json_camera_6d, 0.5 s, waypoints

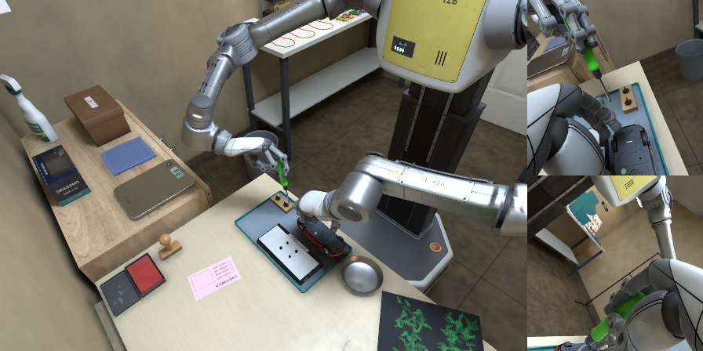R 29 -3 863, 54 79 31, 82 -41 -39, 3, tips 21 60 123, 27 80 138, 5 79 139, -11 43 71. L 147 116 838, 21 60 77, 79 37 -49, 68, tips 12 -9 134, 26 -93 135, 7 -93 136, -11 -43 71. Base. Camera 777, -8 -71 -70
{"right": {"position": [0.029, -0.003, 0.863], "rotation": [0.185, -0.462, 0.867, 0.824, -0.408, -0.394], "gripper": 0.003, "thumb": [0.021, 0.060, 0.123], "index": [0.027, 0.080, 0.138], "middle": [0.005, 0.079, 0.139], "ring": [-0.011, 0.043, 0.071]}, "left": {"position": [0.147, 0.116, 0.838], "rotation": [0.581, -0.712, 0.395, 0.788, 0.368, -0.494], "gripper": 0.068, "thumb": [0.012, -0.009, 0.134], "index": [0.026, -0.093, 0.135], "middle": [0.007, -0.093, 0.136], "ring": [-0.011, -0.043, 0.071]}, "base": [0.000, 0.000, 0.000]}

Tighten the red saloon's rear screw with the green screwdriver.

{"right": {"position": [0.029, -0.003, 0.863], "rotation": [0.185, -0.463, 0.867, 0.824, -0.408, -0.393], "gripper": 0.000, "thumb": [0.027, 0.084, 0.104], "index": [0.024, 0.060, 0.134], "middle": [0.006, 0.059, 0.133], "ring": [-0.011, 0.043, 0.071]}, "left": {"position": [0.152, 0.116, 0.833], "rotation": [-0.287, -0.772, 0.567, 0.957, -0.255, 0.138], "gripper": 0.068, "thumb": [0.012, -0.008, 0.134], "index": [0.026, -0.093, 0.135], "middle": [0.007, -0.093, 0.136], "ring": [-0.011, -0.043, 0.071]}, "base": [0.000, 0.000, 0.000]}
